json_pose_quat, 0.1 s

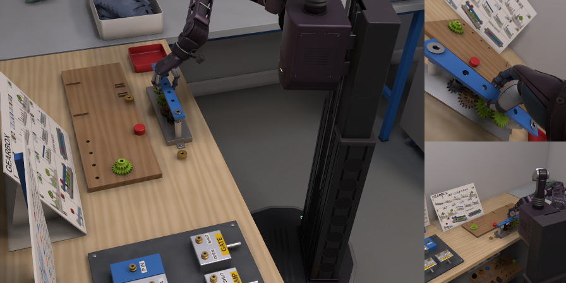R 460 -85 109, 0 1 -100, 96 29 0, 26, tips 12 19 104, 21 57 105, 5 58 105, -9 35 47, -18 35 43. Base. Camera 362 1374 1131, -3 -76 -65, -100 1 3
{"arm": {"position": [0.460, -0.085, 0.109], "rotation": [0.002, -0.596, -0.803, -0.003], "gripper": 0.026, "thumb": [0.012, 0.019, 0.104], "index": [0.021, 0.057, 0.105], "middle": [0.005, 0.058, 0.105], "ring": [-0.009, 0.035, 0.047], "little": [-0.018, 0.035, 0.043]}, "base": [0.000, 0.000, 0.000]}

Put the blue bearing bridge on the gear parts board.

{"arm": {"position": [0.459, -0.084, 0.115], "gripper": 0.011, "thumb": [0.016, 0.051, 0.092], "index": [0.018, 0.040, 0.100], "middle": [0.005, 0.041, 0.098]}}
